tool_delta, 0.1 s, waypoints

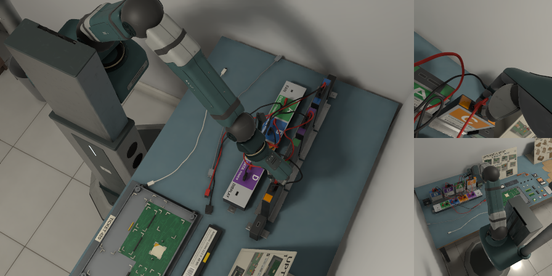R 105 1259 491, 0 100 -2, 79 -1 -61, 0, tips 9 39 123, 17 53 126, 6 45 63. Base. Camera 1431, -7 89 45, 100 7 0

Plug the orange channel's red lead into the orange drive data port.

R500498502502501501501t507510497i502487495m500500500 B501500500
